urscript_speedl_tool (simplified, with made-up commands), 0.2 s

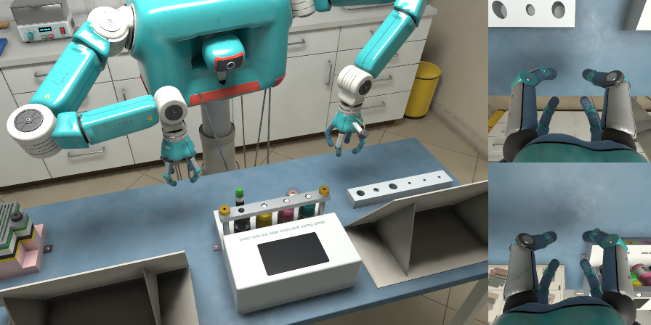R -178 684 753, 0 100 -1, 86 -1 -51, 54, tips 0 -34 123, 34 0 123, 0 34 123, -34 0 123. L 278 708 891, 0 100 0, -51 0 -86, 55, tips 0 34 123, 34 0 123, 0 -34 123, -34 0 124. Base. Camera 838, -1 65 76, 100 2 0

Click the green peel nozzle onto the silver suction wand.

right: speedl(in_tool([-0.035, -0.152, 0.063, 0.03, 0.04, 0.00]), a=5)
right: rq_move(144)
right: set_thumb([0.000, 0.000, 0.000])
right: set_index([0.000, 0.000, 0.000])
right: set_middle([0.000, 0.000, 0.000])
right: set_ring([0.000, 0.000, 0.000])
left: speedl(in_tool([0.000, 0.000, 0.000, 0.00, 0.00, 0.00]), a=5)
left: rq_move(144)
left: set_thumb([0.000, 0.000, 0.000])
left: set_index([0.000, 0.000, 0.000])
left: set_middle([0.000, 0.000, 0.000])
left: set_ring([0.000, 0.000, 0.000])
set_base([0.000, 0.000, 0.00])
